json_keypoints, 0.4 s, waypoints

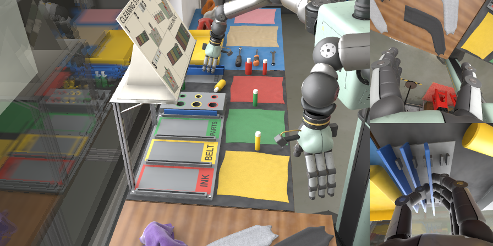R 392 -754 56, 23 -6 -97, 32 95 1, 0, tips 0 -10 145, 23 7 146, 0 8 147, -23 8 147. L 380 410 376, 0 0 -100, 0 -100 0, 126, tips 0 76 145, 23 -74 147, 0 -74 147, -23 -74 147. Base. Camera 765 1136 1097, -10 -81 -58, -98 17 -7
{"right": {"points": [363.5, -746.5, 172.4, 388.4, -763.8, 55.9, 394.7, -744.8, 56.2], "thumb": [0.0, -9.8, 144.5], "index": [23.0, 7.4, 146.3], "middle": [0.0, 7.8, 146.7], "ring": [-23.0, 8.3, 146.5]}, "left": {"points": [380.0, 409.9, 496.1, 379.8, 336.9, 376.1, 379.8, 483.0, 376.2], "thumb": [0.0, 75.7, 144.9], "index": [23.0, -74.1, 146.5], "middle": [0.0, -74.1, 146.5], "ring": [-23.0, -74.1, 146.5]}, "base": [0.0, 0.0, 0.000]}

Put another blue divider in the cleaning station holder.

{"right": {"points": [363.1, -740.4, 209.2, 387.9, -757.5, 92.7, 394.3, -738.6, 92.9], "thumb": [0.0, 15.4, 129.9], "index": [23.0, -5.5, 140.4], "middle": [0.0, -7.0, 139.9], "ring": [-23.0, -5.7, 140.3]}, "left": {"points": [380.1, 410.1, 496.1, 379.8, 337.0, 376.1, 379.9, 483.1, 376.1]}, "base": [0.1, 0.0, 0.000]}
